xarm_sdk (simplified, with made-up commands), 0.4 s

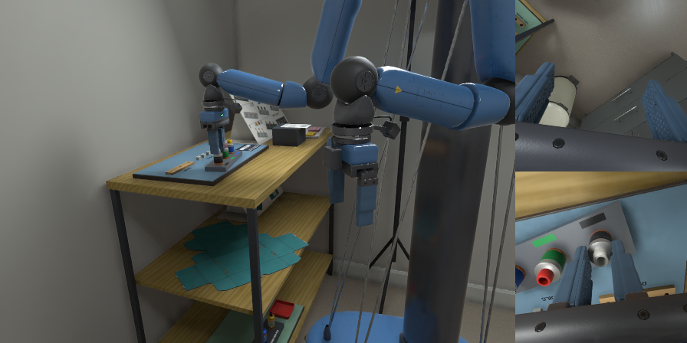R 456 -332 941, 0 0 -100, 61 79 0, 24. L 288 215 939, 0 0 -100, 0 100 0, 94. Base. Camera 578 749 1200, -21 -93 -30, -97 24 -5
right.set_servo_cartesian([455.6, -332.3, 941.0, -179.9, 0.0, 142.4])
right.set_gripper_position(220)
left.set_servo_cartesian([287.7, 215.2, 939.4, 180.0, 0.0, 180.0])
left.set_gripper_position(850)
base.move(0.0, 0.0, 0.0)

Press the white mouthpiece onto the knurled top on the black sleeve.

right.set_servo_cartesian([446.8, -344.8, 992.6, -181.1, 4.0, 142.6])
right.set_gripper_position(546)
left.set_servo_cartesian([287.6, 215.2, 939.3, 180.0, 0.0, 180.0])
base.move(-0.1, 0.1, 0.0)
